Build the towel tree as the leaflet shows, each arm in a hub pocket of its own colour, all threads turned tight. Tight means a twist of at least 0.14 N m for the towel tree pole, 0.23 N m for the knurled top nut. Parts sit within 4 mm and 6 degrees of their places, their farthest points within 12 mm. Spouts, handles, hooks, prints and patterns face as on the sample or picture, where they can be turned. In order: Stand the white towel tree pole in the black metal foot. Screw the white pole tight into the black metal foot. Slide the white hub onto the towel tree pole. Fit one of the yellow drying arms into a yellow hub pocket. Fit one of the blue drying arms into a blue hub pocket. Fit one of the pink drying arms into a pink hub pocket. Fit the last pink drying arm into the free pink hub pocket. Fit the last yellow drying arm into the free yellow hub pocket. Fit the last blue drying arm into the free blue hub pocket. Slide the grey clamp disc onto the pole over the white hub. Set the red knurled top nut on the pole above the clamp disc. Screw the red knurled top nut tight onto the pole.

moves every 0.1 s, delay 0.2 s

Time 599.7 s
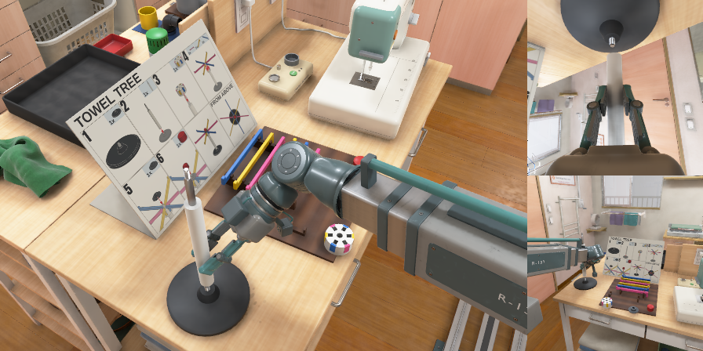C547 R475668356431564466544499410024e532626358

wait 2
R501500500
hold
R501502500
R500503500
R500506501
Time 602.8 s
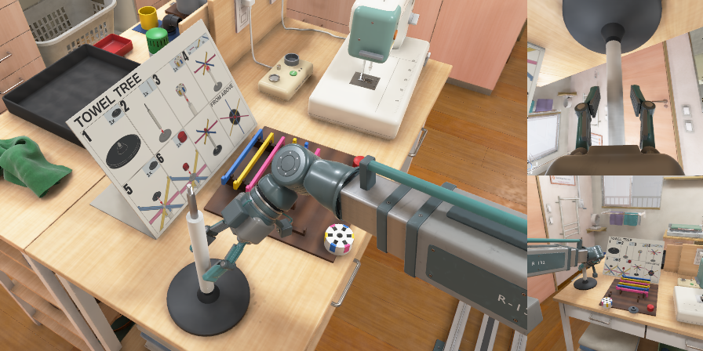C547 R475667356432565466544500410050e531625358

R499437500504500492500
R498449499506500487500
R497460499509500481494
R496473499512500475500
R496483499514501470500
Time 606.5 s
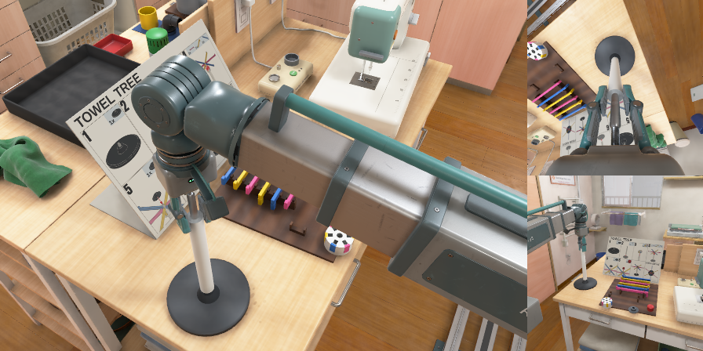C547 R474637355500600500411500454025e495584344

R500500500500570499500
R500500500500569499500
R500501500500569499500
R500501500500569499500
R500501500500570499500
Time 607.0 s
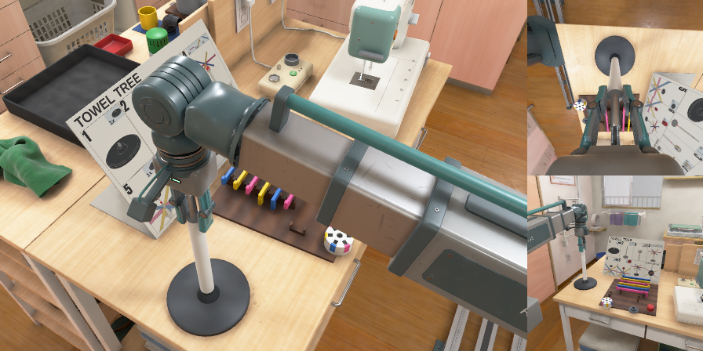C547 R474637355500600500414500552025e496584344

R500501500500570499500
R500501500500568499500
R500501500499558499500
R500501500499545499500
R500501500499528500500
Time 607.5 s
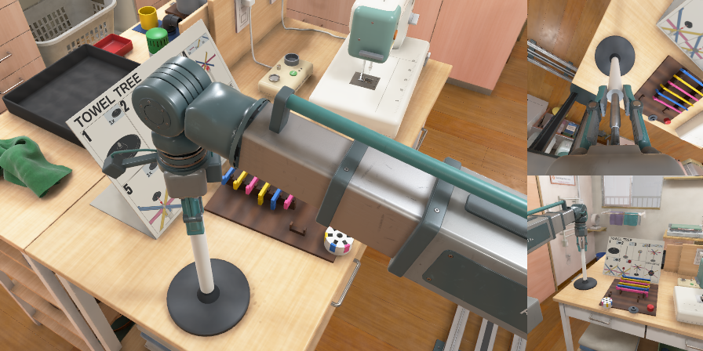C547 R474637355500600500498500600025e496584344

hold
hold
hold
hold
R499501500499500500511
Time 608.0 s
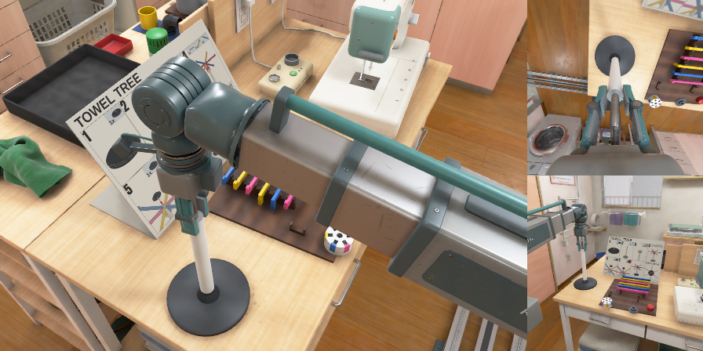C547 R474637355500600500530500595025e496584344

R499501500499498500500
R500501500499488500500
R500500500499474500500
R500499500500456500500
R500499500500442500500
R500500500500433500500
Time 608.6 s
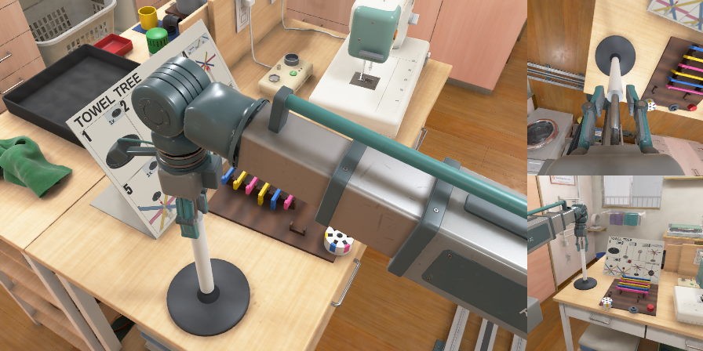C547 R474638355500600500513500599036e495584344

R500500500500429500500
R500500500500428500500
R500500500500427500500
R500500500500428500500
R500500500499428500500
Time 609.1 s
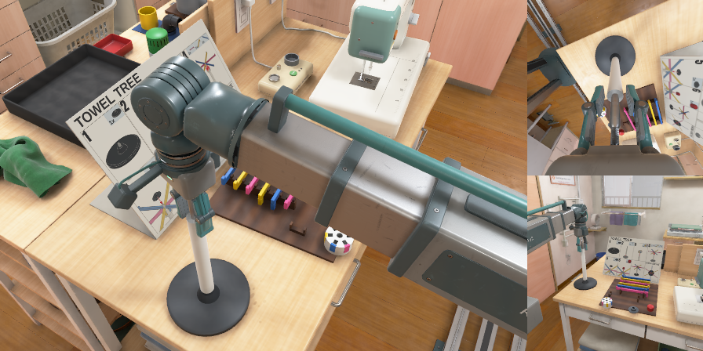C547 R474637355500600500425500566036e495584344

R500500500499428500500
R500500500500428500500
R500500500500427500500
R500500500500427500500
R500500500500428500500
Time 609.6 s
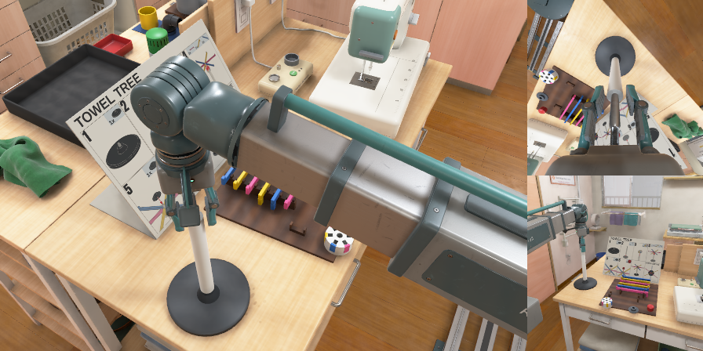C547 R474637355500600500406500467036e495584344

R500500500499428500500
R500500500499428500500
R500499500500428500500
R500500500500428501500
R500500500500428501500
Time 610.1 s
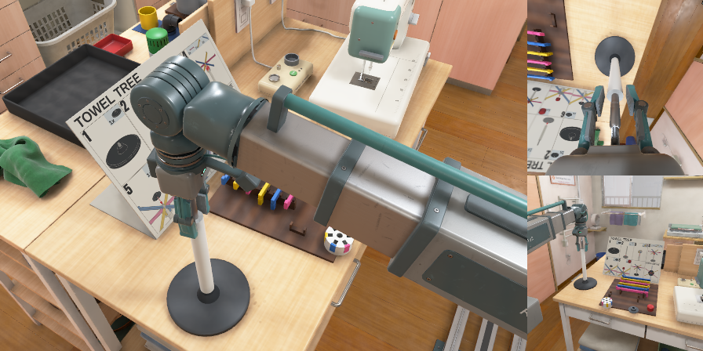C547 R474637355501600499482500402036e495584344

R500500500500427500500
R500500500500427500500
R500500500500428500500
R500500500500428500500
R500500500500428500500
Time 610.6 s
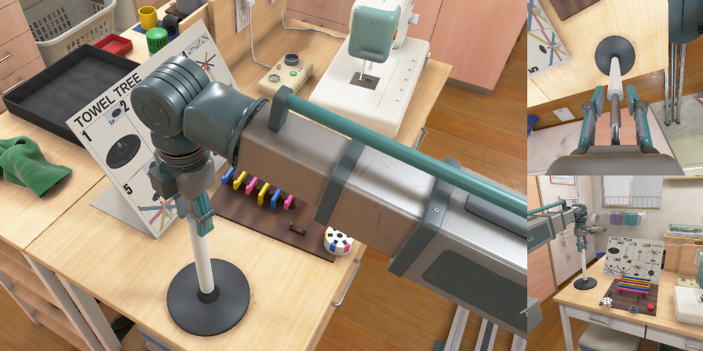C547 R473637355500600500577500437036e495584344

R500500500500428500500
R500499500500428500500
R500499500499430500500
R500500500499439500500
R500500500500452500464
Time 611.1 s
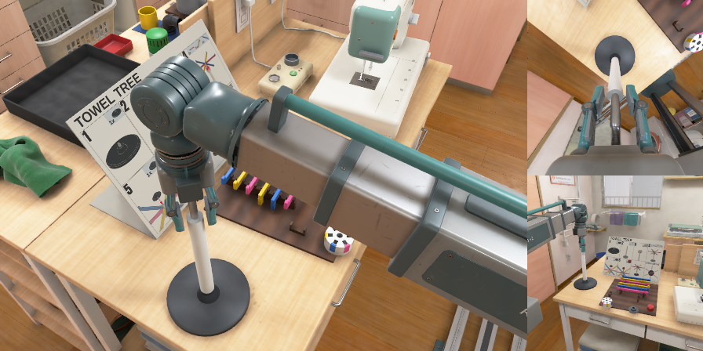C547 R474637355500600500593500536036e495584344

R500500500500471500500
hold
hold
hold
hold
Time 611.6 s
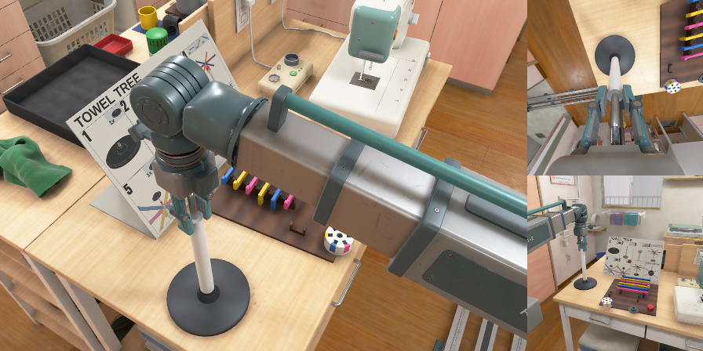C547 R474637355501600500562500578025e495584344

hold
hold
R500500500500512500500
R500500500500525500500
R500500500500544500500
R500500500500558500500
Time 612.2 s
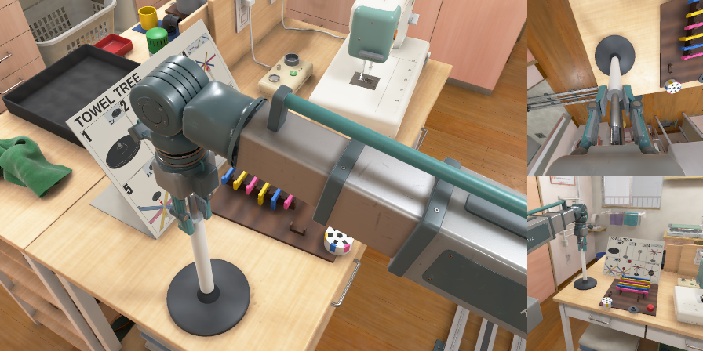C547 R474637355501600500564500577024e495584344

R500500500500567500500
R500500500500571500500
R500500500500572500500
R500500500500573500500
R500500500500572500500
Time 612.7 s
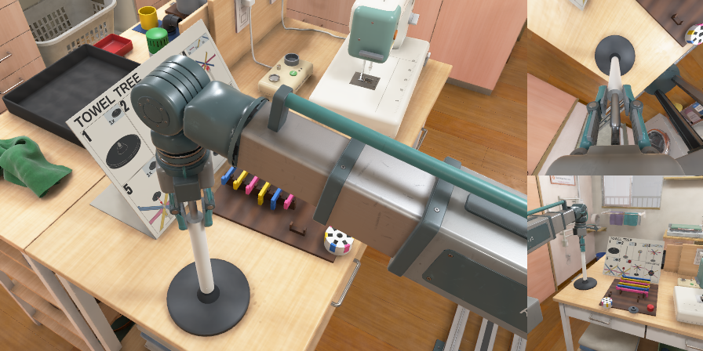C547 R474637355500600499600500507024e495584344

R500500500500572499500
R500500500500572499500
R500500500500573499500
R500500500500573499500
R500500500500572499500
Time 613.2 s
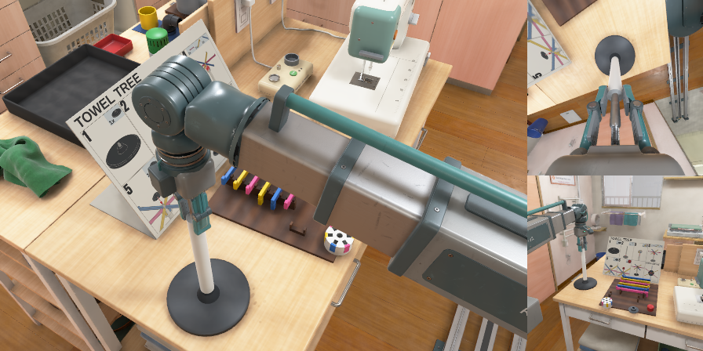C547 R474637355500600500555500417024e496584344

R500500500500572499500
R500500500500572499500
R500500500500572499500
R500500500500572499500
R500500500500572499500
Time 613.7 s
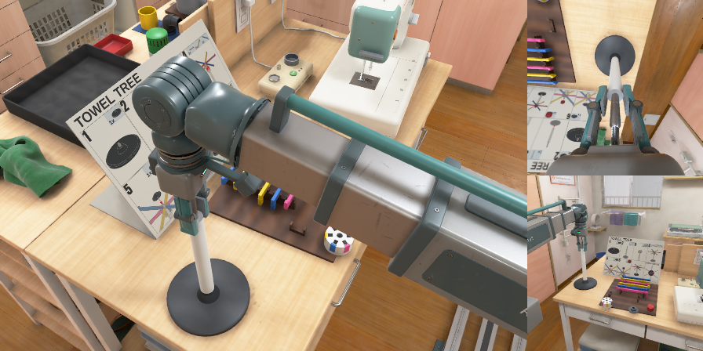C547 R474637355500600500455500411024e496584344

R500500500499573499500
R500500500499573499500
R500500500499573499500
R500500500500572499500
R500500500500572499500
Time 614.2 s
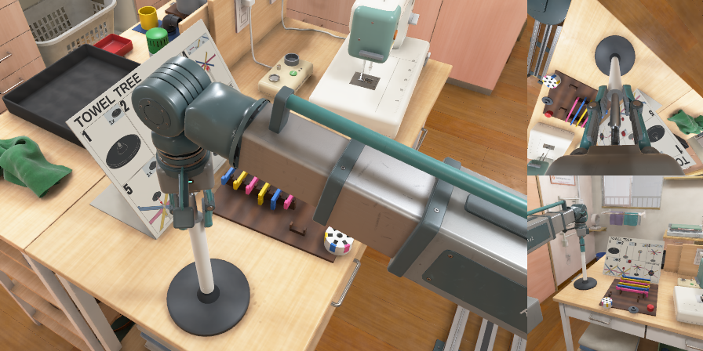C547 R474637355500600500400500496024e496584344

R500500500499572500500
R500500500499572500500
R500500500499572500500
R500500500499570500500
R500500500500561500500
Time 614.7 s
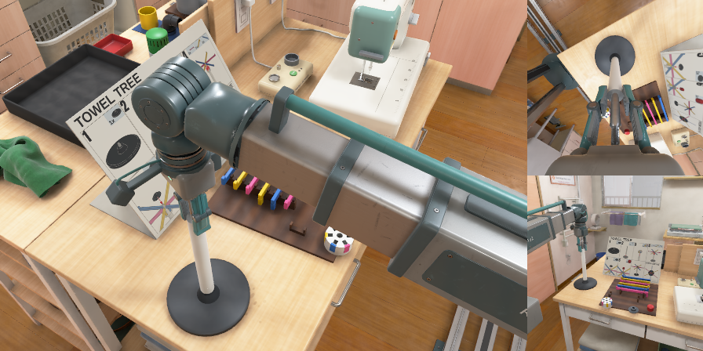C547 R474637355500600500447500585024e496584344

R500500500500548500500
R500500500499529500500
R500500500499514500500
hold
hold
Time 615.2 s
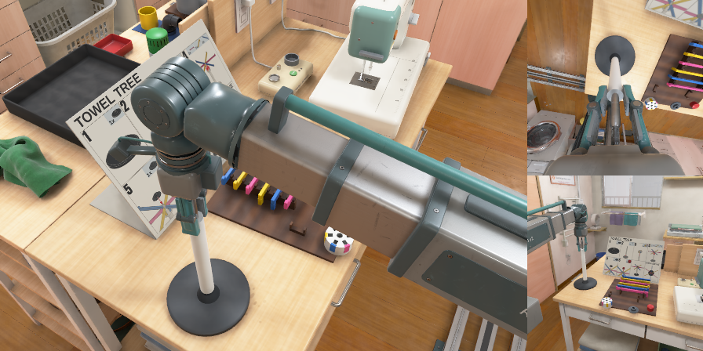C547 R474638355500600500526500597024e495584344

hold
R500500500500500500511
R500500500499498500500
R500500500499488500500
R500500500499475500500
R500500500500457500500
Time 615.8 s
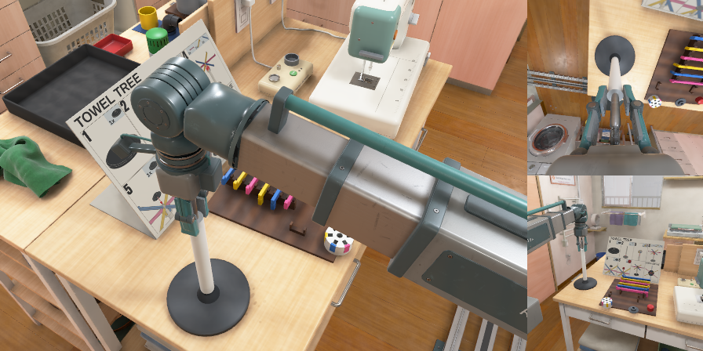C547 R474638355500600500529500596029e495584344

R500500500500442500500
R500500500500433500500
R500500500500429500500
R500500500500428500500
R500500500500428500500
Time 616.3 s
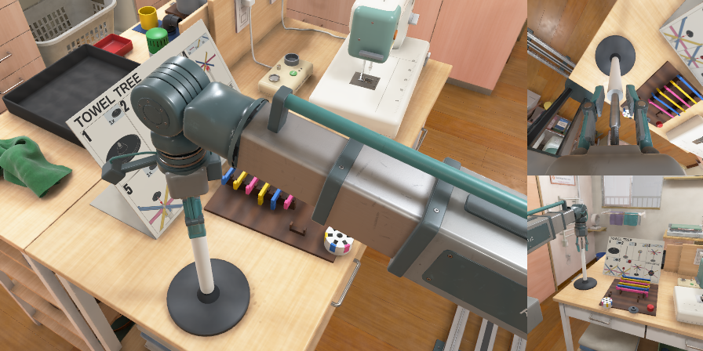C547 R474638355500600500468500595035e495584344

R500500500499428500500
R500500500499428500500
R500500500499428500500
R500500500500428501500
R500500500500428501500
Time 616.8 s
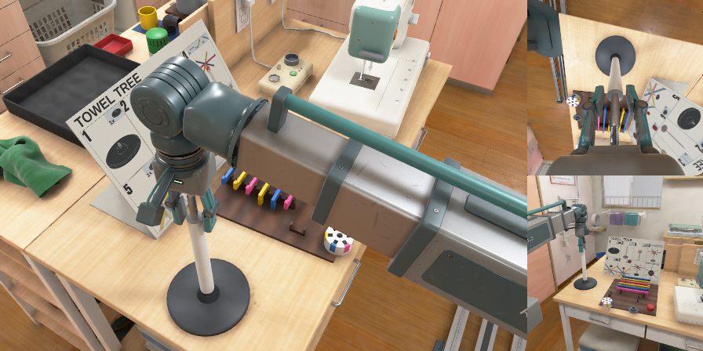C547 R474638355501600500402501519035e495584344

R500500500500427501500
R500500500500427500500
R500500500500428500500
R500499500500428500500
R500499500500428500500
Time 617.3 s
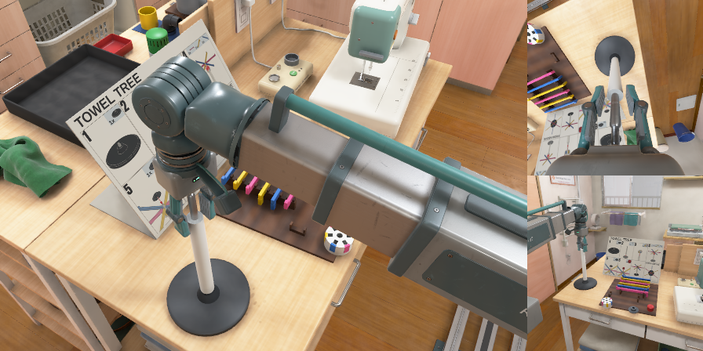C547 R474638355500600500435500424035e496584344

R500499500500428500500
R500500500500428500500
R500500500500428500500
R500500500500427500500
R500500500500427500500
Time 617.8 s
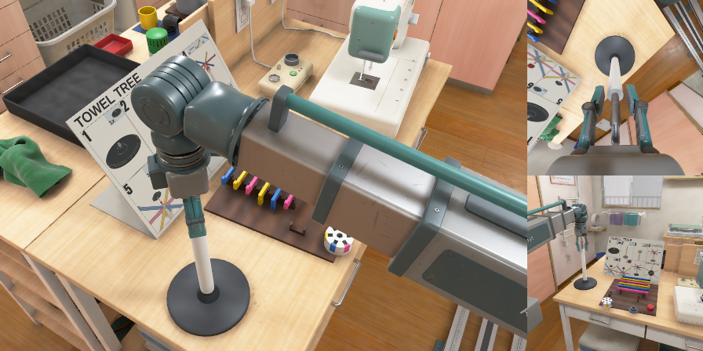C547 R474637355500600500534500406035e495584344

R500500500500428500500
R500500500500428500500
R500500500500428500500
R500500500499428500500
R500500500499430500500
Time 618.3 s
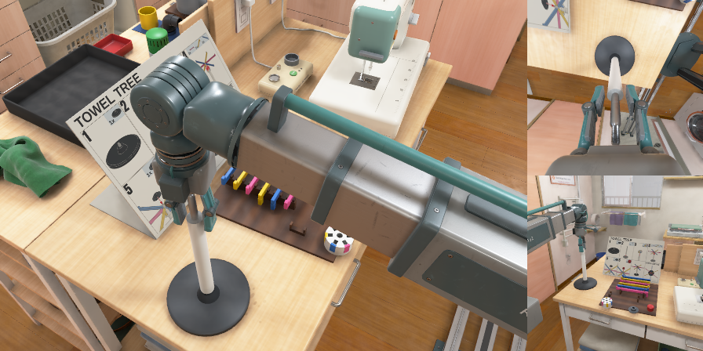C547 R474637355500600500599500484035e495584344

R500500500499440500500
R500500500500453501464
R500500500500471501500
hold
hold
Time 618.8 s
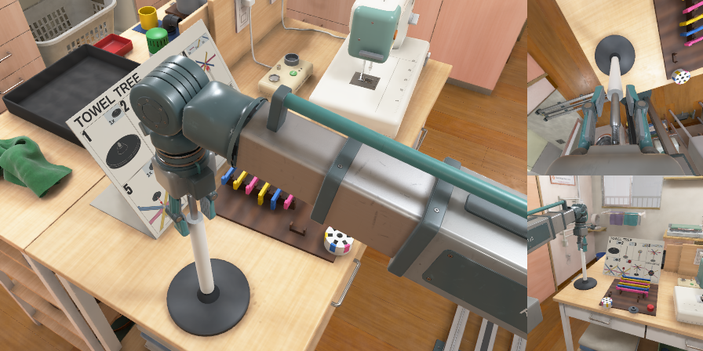C547 R473637355501600500571500570035e495584344

hold
hold
hold
hold
R500500500500512500500
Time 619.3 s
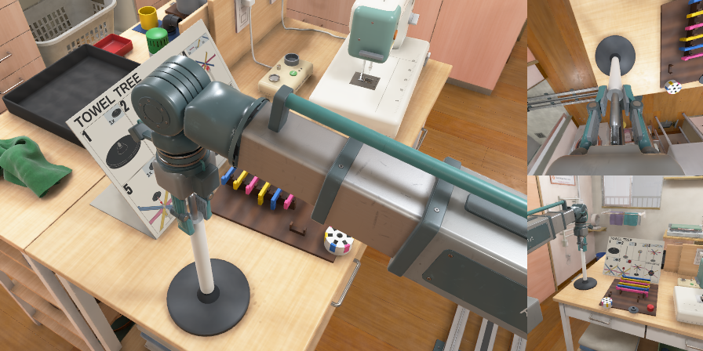C547 R474637355500600500562500578024e495584344

R500500500500525500500
R500500500500544500500
R500500500500558500500
R500500500500568499500
R500500500500571499500
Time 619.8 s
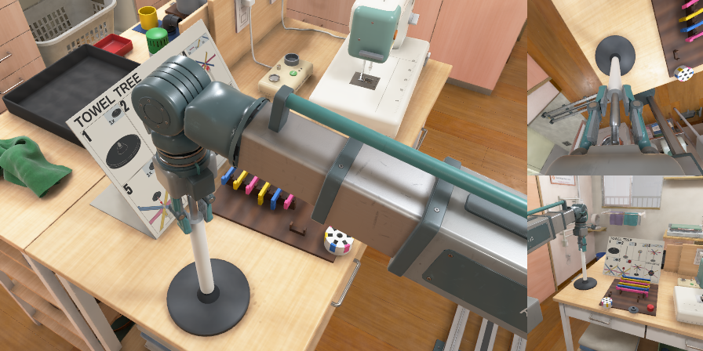C547 R474637355500600500584500554024e495584344

R500500500500572499500
R500500500500572499500
R500500500500572499500
R500500500500572499500
R500500500500572499500
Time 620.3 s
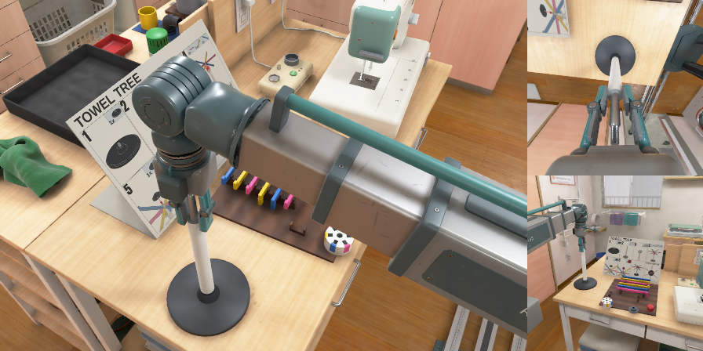C547 R474637355500600500590500456024e496584344

R500500500500573499500
R500500500500573499500
R500500500499572499500
R500500500499572499500
R500500500499572500500
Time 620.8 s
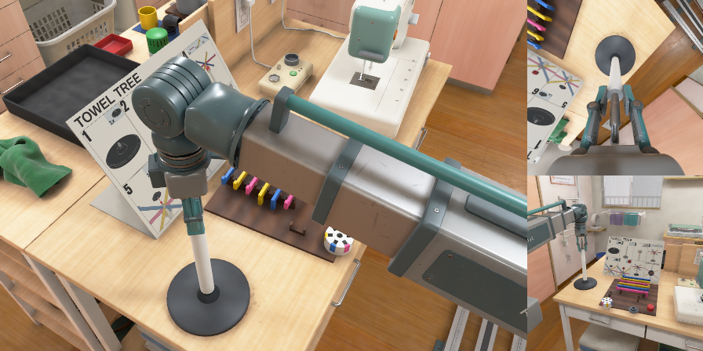C547 R474637355500600500505500400024e496584344

R500500500499572500500
R500500500499572500500
R500500500499573500500
R500500500499573500500
R500500500499573500500
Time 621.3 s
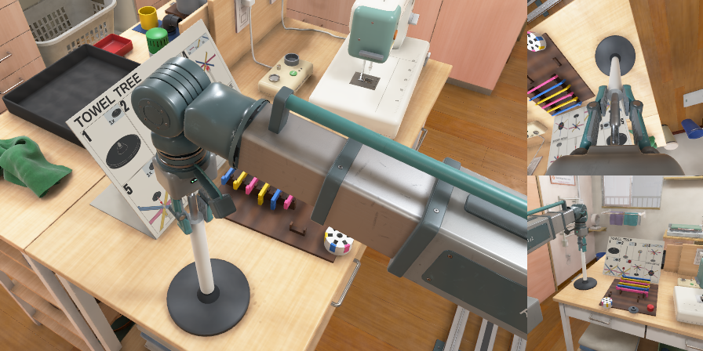C547 R474638355500600500416500446024e495584344

R500500500500572500500
R500500500500572500500
R500500500500572500500
R500500500500572500500
R500500500500572500500
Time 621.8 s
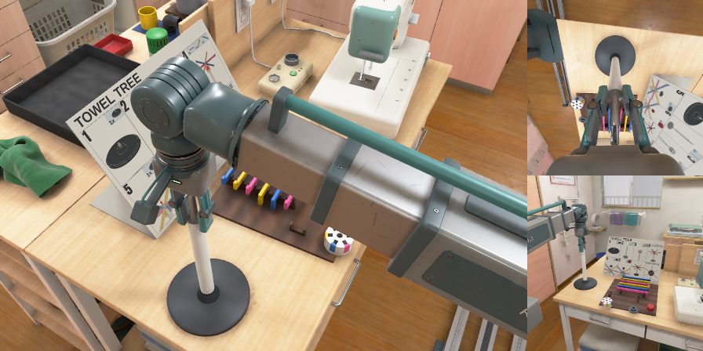C547 R474638355500600500412500547024e495584344

R500500500500572500500
R500500500500571500500
R500500500500561500500
R500500500500548500500
R500500500500529500500
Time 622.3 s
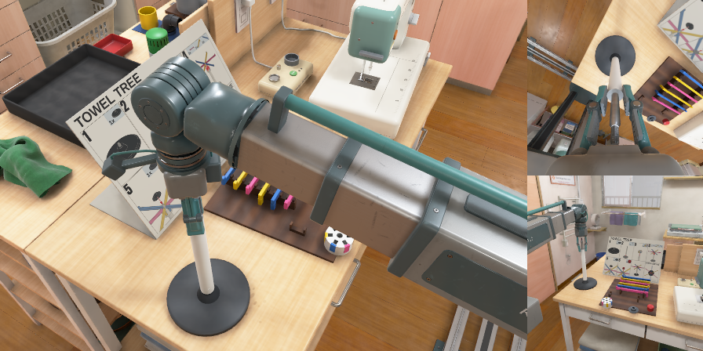C547 R474638355500600500496500600024e495584344

hold
hold
hold
hold
R500500500500500500512
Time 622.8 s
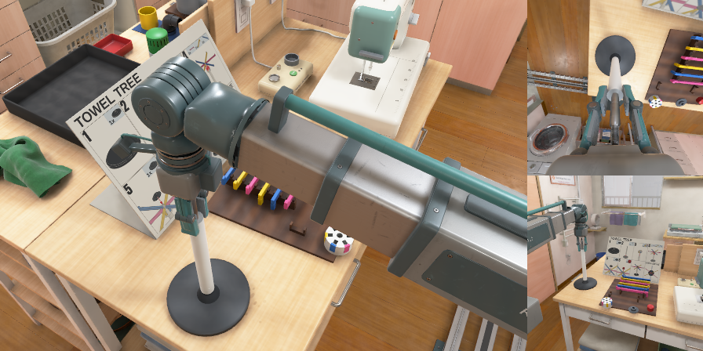C547 R474638355500600500530500595024e495584344

R500500500500498500500
R500500500500488500500
R500500500500475500500
R500500500500457500500
R500500500500442500500
R500500500500433500500
R500500500500429500500
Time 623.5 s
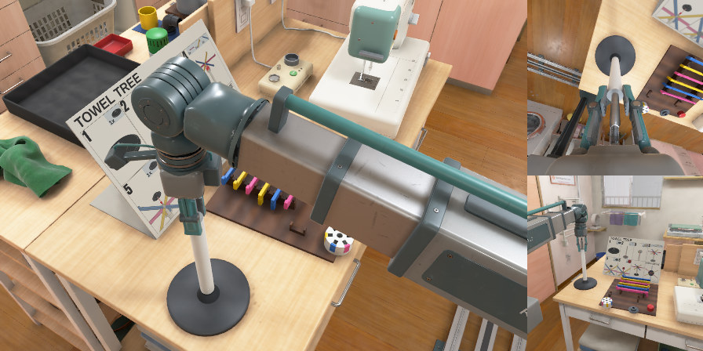C547 R474638355500600500497500600025e495584344

R500500500500428500500
R500500500500428500500
R500500500499428500500
R500500500499428500500
R500500500499427500500
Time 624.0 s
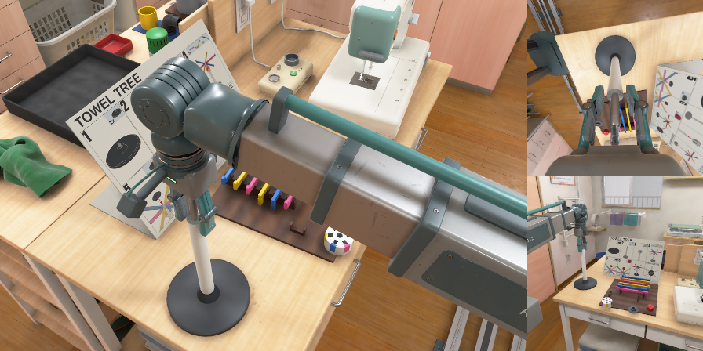C547 R474638355500600500413500549036e495584344

R500500500500427500500
R500499500500428501500
R500499500500428501500
R500499500500428500500
R500500500500428500500
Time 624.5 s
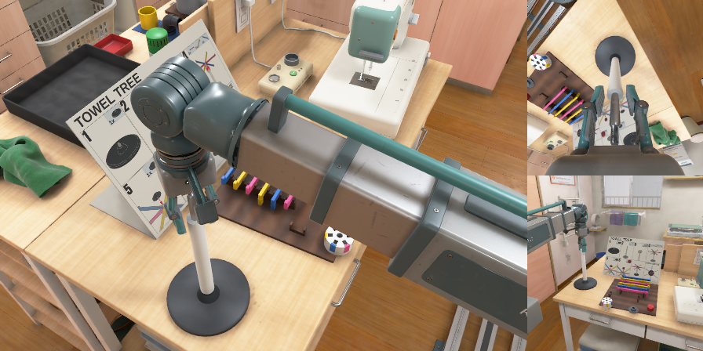C547 R474638355500600500415500448036e495584344

R500500500500428500500
R500500500500428500500
R500500500500428500500
R500500500500428500500
R500500500500427500500
